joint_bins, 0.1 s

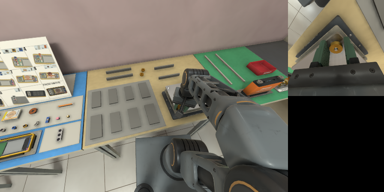R joints 9 -25 143 0 62 -167, 271 -35 81, 0 -1 -100, 37 93 -1, 34. Torso joints 385. Base. Head -4 54. Camera 12 161 548, 58 -4 -81, -7 -100 0

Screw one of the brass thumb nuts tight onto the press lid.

128 128 128 128 128 128 1 128 128 128 128 128 128
